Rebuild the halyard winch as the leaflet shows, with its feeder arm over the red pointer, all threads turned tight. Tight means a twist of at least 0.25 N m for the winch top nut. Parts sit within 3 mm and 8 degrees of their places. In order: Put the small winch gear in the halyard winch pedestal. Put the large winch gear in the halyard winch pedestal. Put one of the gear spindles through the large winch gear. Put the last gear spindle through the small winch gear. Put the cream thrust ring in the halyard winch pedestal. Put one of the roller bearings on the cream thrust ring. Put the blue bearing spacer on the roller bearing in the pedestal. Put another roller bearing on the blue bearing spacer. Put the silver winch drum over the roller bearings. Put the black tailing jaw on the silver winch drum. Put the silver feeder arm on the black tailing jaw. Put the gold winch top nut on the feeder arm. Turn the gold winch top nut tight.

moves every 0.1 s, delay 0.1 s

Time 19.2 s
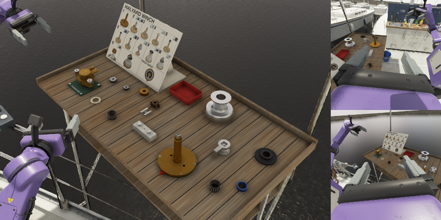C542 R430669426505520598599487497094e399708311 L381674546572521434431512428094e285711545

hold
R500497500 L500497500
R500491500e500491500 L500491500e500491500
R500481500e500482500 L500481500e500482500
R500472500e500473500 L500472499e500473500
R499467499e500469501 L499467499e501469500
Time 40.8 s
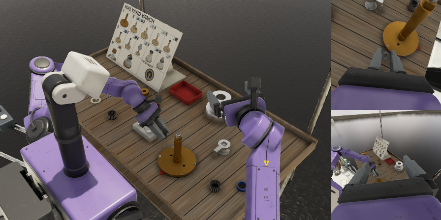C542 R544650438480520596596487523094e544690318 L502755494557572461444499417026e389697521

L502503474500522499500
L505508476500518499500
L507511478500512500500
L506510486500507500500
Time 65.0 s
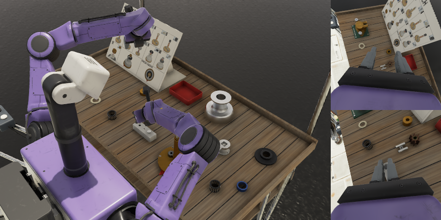C542 R476744519466569564588500547014e526676411 L470690560481578560595500531053e400661505

R528449464
R533451460
R536455456500499500500
R538460454
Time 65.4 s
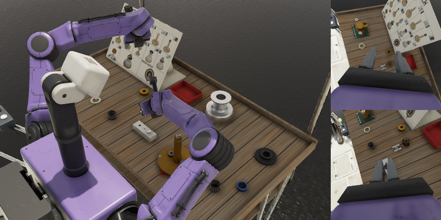C542 R487727506465568564588500548014e536669396 L470690560481578560595500531053e400661505

R540467451499498500500e528497442
R542473449e526501440
R544481447e524507438
R545488445500499500500e522513437
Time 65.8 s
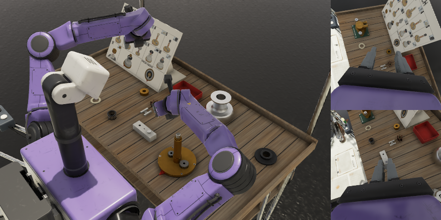C542 R499717492464569563587500549014e546669376 L470690560481578560595500531053e400661505

R545497444e519519437
R545504445e515523439
R542519449499498500500e512527445
R537533455
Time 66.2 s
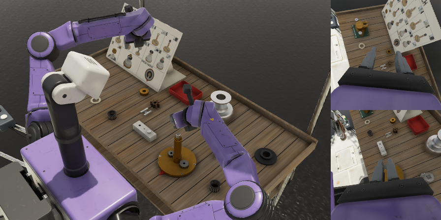C542 R514716474464568564587500549014e551676354 L470690560481578560595500531053e400661505

R528550466
R519561477499499500500
R511568487
R505567493
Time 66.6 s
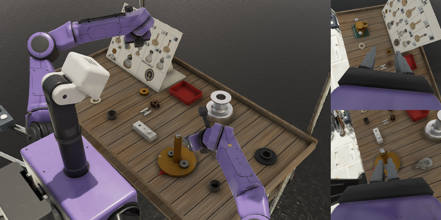C542 R524735463463569562586500551014e555686346 L470690560481578560595500531053e400661505

R500556501
R496541506500499499500
R495523507
hold
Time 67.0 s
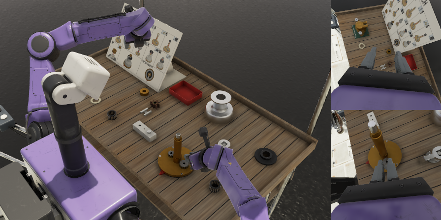C542 R523750463462569562585500552014e557690350 L470690560481578560595500531053e400661505

hold
hold
hold
R497500505
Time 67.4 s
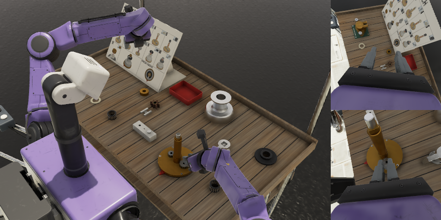C542 R523751464463569562585500552014e557690350 L470690560481578560595500531053e400661505

R494501510
R491502514
R490503514
R492504511
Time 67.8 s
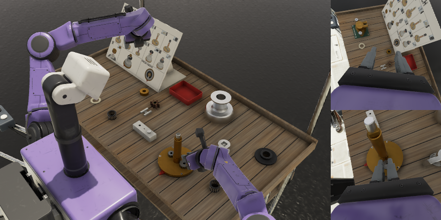C542 R521752467462569562585500552014e557689355 L470690560481578560595500531053e400661505

R495505507
R499506503
R500506501
R500508500
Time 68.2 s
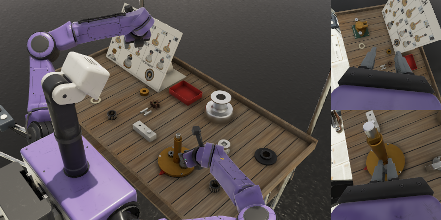C542 R519754469462569562585500552014e557689358 L470690560481578560595500531053e400661505

R500509499
R500510499
R500510500
R500509500
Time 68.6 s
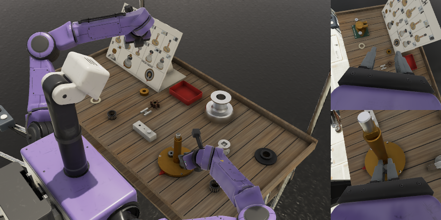C542 R519757469462569562585500552014e558690358 L470690560481578560595500531053e400661505

R500508500
R500505500
R500503500
hold
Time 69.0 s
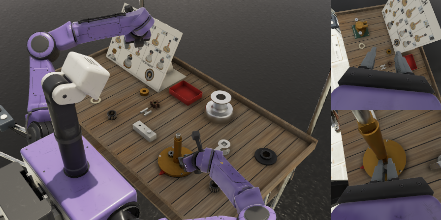C542 R519759469462569562585500552014e558691359 L470690560481578560595500531053e400661505

hold
R500501500500500500516
hold
R500500500
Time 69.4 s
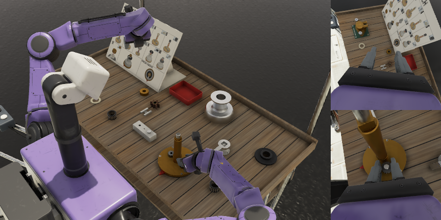C542 R519759469462569562585500552030e558691359 L470690560481578560595500531053e400661505

hold
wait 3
R503495495 L501504497500504500483
R506489490 L502508494501509499500
R509481484e497495477 L504514489501515499500
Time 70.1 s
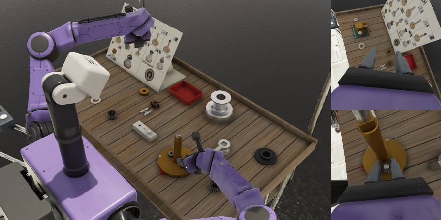C542 R521757468463569562585500552030e558691357 L470692559484578561597500525036e399662506

R511478480 L505518485502520498500
R510479481 L506521483502523498500
R509483484 L506523482502524498500
R505489491 L507523482502524498500
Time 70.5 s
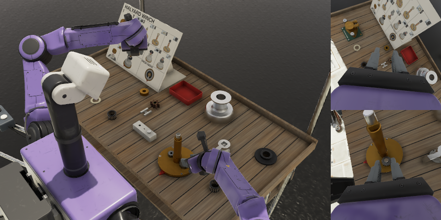C542 R524751462463569562585499552030e557690348 L472698554500576565600498503036e389668509

R503495496 L507523482501524498500
L507523481501524498500
L507523481501525498500
R500500500 L507523480502525498500
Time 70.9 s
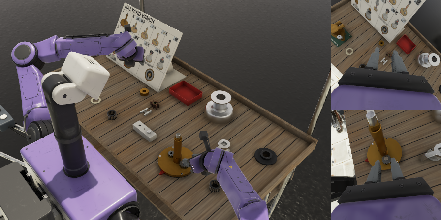C542 R524750461462569562585500552030e556690346 L474705548520575563597496474036e381677512

L506522480502524498500
L506522480502524498500
L506523480501524498500
L506523479501524498500
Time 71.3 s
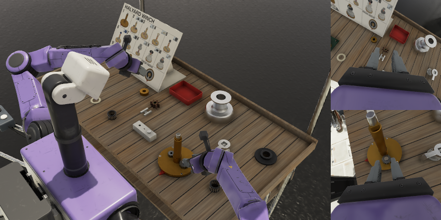C542 R524750461462569562585500552030e556690346 L477713541539573557585495448036e373688513

L506523479502524498500
L506523479502524498500
L506523479502525498500
L505523478501525498500
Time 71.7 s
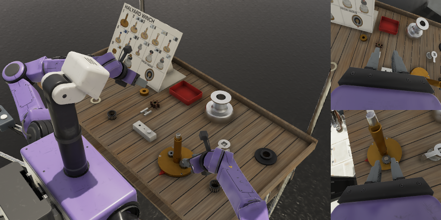C542 R524750461462569562585500552030e556690346 L479722533557570543564495424036e367700512

L505523478502524498500
L504523478502524498500
L504522478502524498500
L504522478502525498500
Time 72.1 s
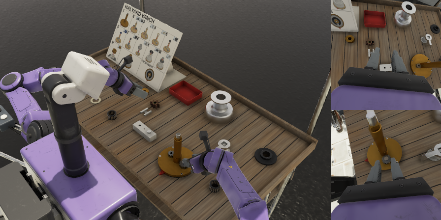C542 R524750461462569562585500552030e556690346 L480729527567568529544496410036e362710510

L504523478501524499500
L504523477501524499500
L504523477501524498500
L503523477502525498500
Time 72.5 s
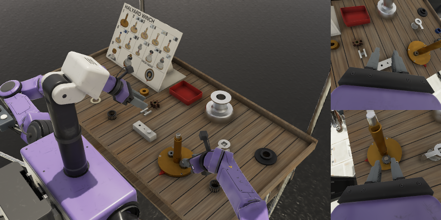C542 R524750461462569562585500552030e556690346 L482736519574567510517497401036e359716508

L503523478502524498500
L502523478502524498500
L503523479501522498500
L504524482501518498500
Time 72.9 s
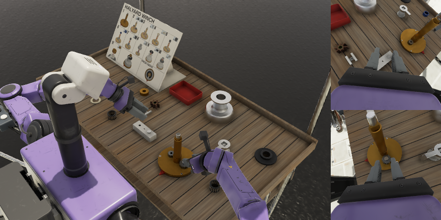C542 R524750461462569562585500552030e556690346 L483745511575565489486499401036e359718507

L506524487501513499500
L504518492
hold
L501503499500501500500
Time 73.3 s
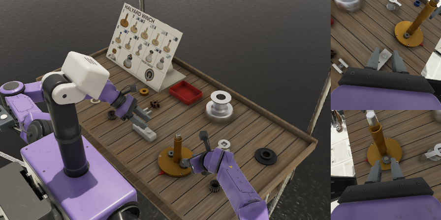C542 R525750461462569562585500552030e556690346 L484751508574565483478500403036e360716508

hold
L500500500
hold
L502504499
L506513498
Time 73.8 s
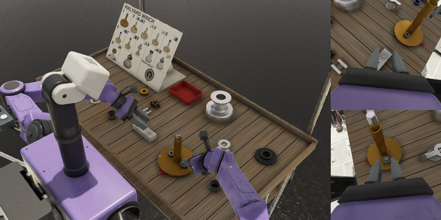C542 R524750461462569562585500552030e556690346 L485751508574565482477500403036e360715509

L509521498
L510524498
L508520499
L504512499
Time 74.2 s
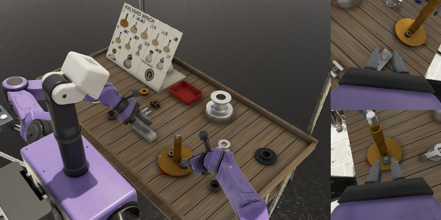C542 R525750461463569562585500552030e556690346 L487757507574565482477500403036e364710512

hold
hold
L500500500500500500464
hold
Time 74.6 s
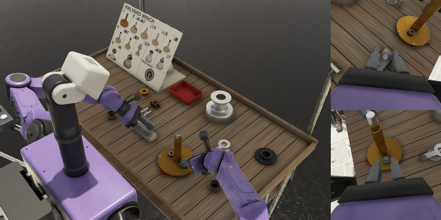C542 R524750461463569562585500552030e556690346 L488759507574565482477500403036e365709512

hold
hold
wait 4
L500489500
L500477499
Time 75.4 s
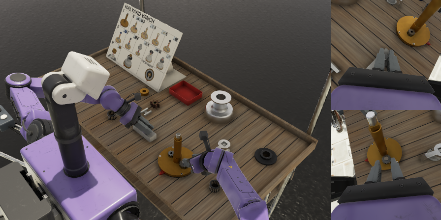C542 R524750461462569562585500552030e556690346 L488759507574565482477500403014e365709512

L502462497500502500500
L505457493500505500500
L510465485500512500500
L515479479500517500500
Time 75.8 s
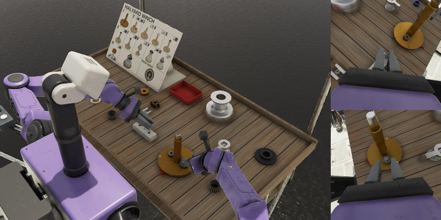C542 R524750461463569562585500552030e556690346 L489746505573565479472500404014e366706513

L518493474500521500500
L519502473500522499500
L519505473500522499500
L519506473500522499500
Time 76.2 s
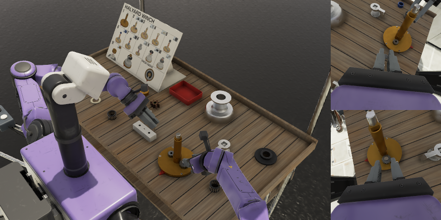C542 R525750461463569562585500552030e556690346 L495745498567565464452500412014e377695517

L519507472500522500500
L519509472500521500500
L518512474499516500500
L516514479499510499500
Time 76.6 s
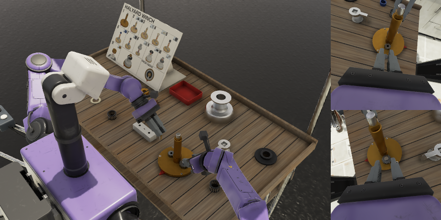C542 R524750461463569562585500552030e556690346 L501748489555565448432500427014e391691521

L510511486
hold
hold
L500500500
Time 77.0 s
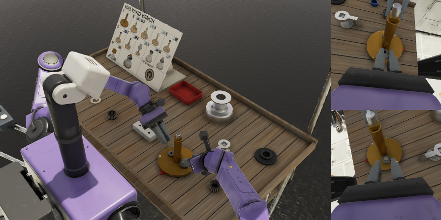C542 R525750461462569562585500552030e556690346 L505751484553564444427500431014e396692522

hold
hold
hold
L503501496
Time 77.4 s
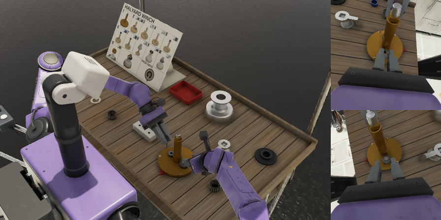C542 R524750461462569562585500552030e556690346 L505751484553564444427500431014e396692522

L507502491
L511503487
L513503486
L511504489
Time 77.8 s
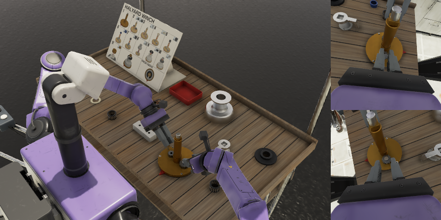C542 R525750461462569562585500552030e556690346 L508752481552564444427500431014e400691522

L507505492
L503506496
L501506498
L500507500
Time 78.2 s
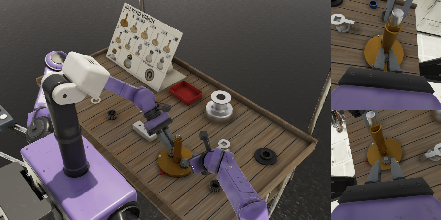C542 R524750461462569562585500552030e556690346 L510754479553564444427500431014e403691522

L500509500
L500510500
L500511500
L500510500
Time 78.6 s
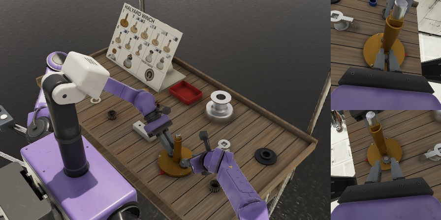C542 R524750461462569562585500552030e556690346 L510758479553564444427500431014e403693523

L500509500
hold
hold
hold
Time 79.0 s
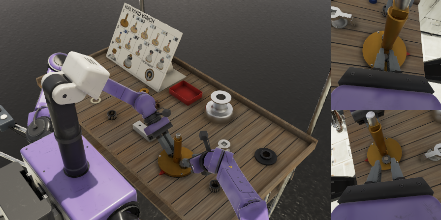C542 R524750461462569562585500552030e556690346 L510759479553564444427500431014e404694523

L500501500500500500516
hold
hold
hold
L500499500
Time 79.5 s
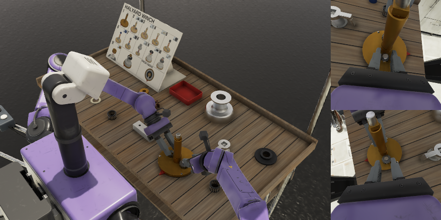C542 R524750461462569562585500552030e556690346 L510759479553564444427500431030e404694523

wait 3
R509497494500504500500 L494493506
R519493487500508500500 L487485514500500500540e481495498
R531489479500514501500 L477478524501498500500e465495496
R538486474500517500500 L469476531501495501500e455497493
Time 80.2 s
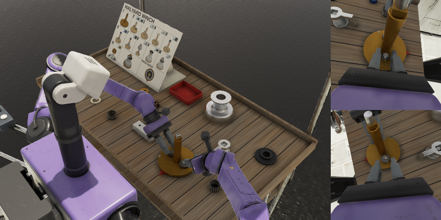C542 R530748458467569565589500545030e555691341 L507756483553564445428500431063e398693522

R536488475500516500500 L462482538500489501500e443505490
R530490480500513500500 L458490542500483502500e436515486
R518494488499508500500 L456498544500479502500
L455502544500478502500
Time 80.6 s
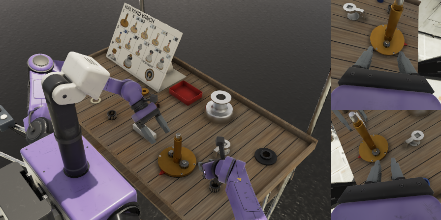C542 R540745450478568569595500530030e552693330 L493751496561565455440500420070e378697518

R503499499 L455503544500478502500
L456504544500477502500
L456504544500477502500
L455504544500476502500
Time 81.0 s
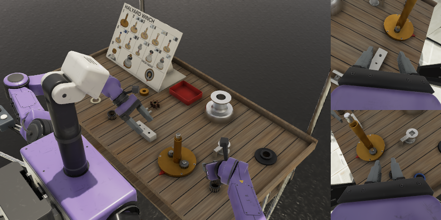C542 R541744450479569569596500529030e551693329 L480752509569566469460499408070e358718507

L454504545500477503500
L453504546500476503500
L452504546501477503500
L452504546501476503500
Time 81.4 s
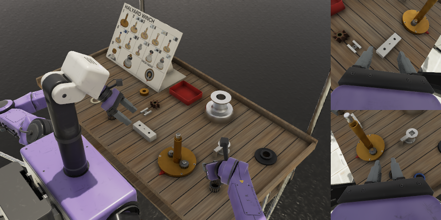C542 R541744450479569569596500529030e551693329 L465753523573567488486498401070e350733492

L452503546500477503500
L452503546500476502500
L451503546500476502500
L451504546501476502500
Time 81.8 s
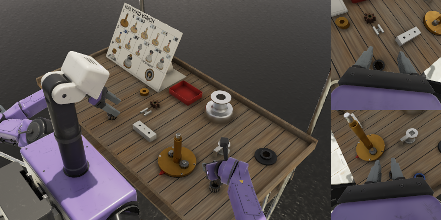C542 R541744450479569569596500529030e551693329 L449754538572569508513498401070e346738482

L450503546501477503500
L451503546500477503500
L451503545500477502500
L455504542500478502500
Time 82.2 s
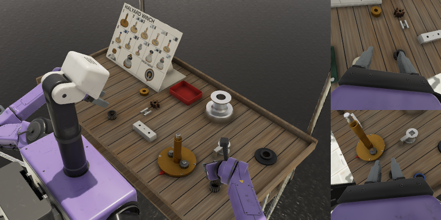C542 R541744450479569569596500529030e551693329 L432755553566570526538499408070e344739477

L467509534501483502500
L480514525501488502500
L492513514
hold
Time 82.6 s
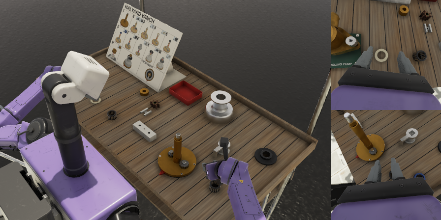C542 R541744450479569569596500529030e551693329 L421758564559571538555500416070e344740476

L499502502500499500500
hold
hold
hold
L504508501
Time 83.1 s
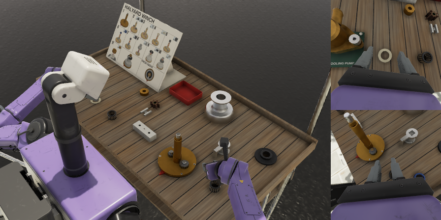C542 R541744450479569569596500529030e551693329 L421759565558571539556500417070e344740476

L507516503
L508522504
L508521504
L505514503
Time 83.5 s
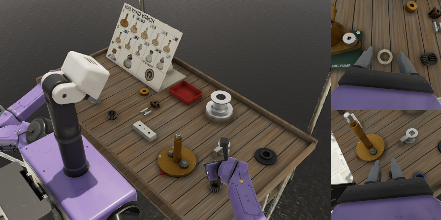C542 R541744450479569569596500529030e551693329 L424766567558571539556500417070e345741477

hold
hold
L500501500500500500460
L500501500500500500460
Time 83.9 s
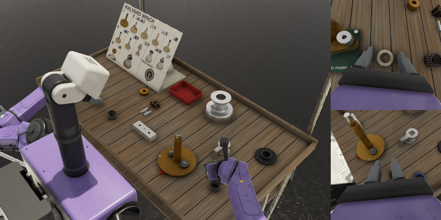C542 R541744450479569569596500529030e551693329 L424766567558571539556500417047e345741477

L500501500500500500460
L501501500500500500490
L500501500500500500490
L500501500500500500490
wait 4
L503489499
L507477496500501500500
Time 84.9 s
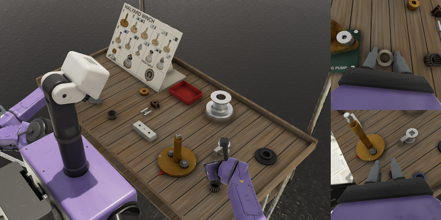C542 R541744450479569569596500529030e551693329 L424766567558571539556500417046e345741477

L522467487500504500500
L536465477500507500500
L549465469500510500500
L554466466500511500500
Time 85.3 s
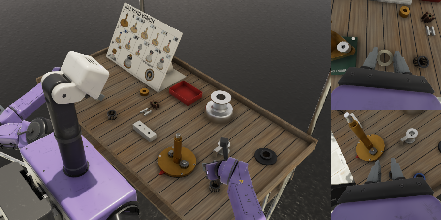C542 R541744450479569569596500529030e551693329 L432756562560571537552500415046e345738482

L555466465500511500500
L555467465500510500500
L555467463500510500500
L555469462500511499500
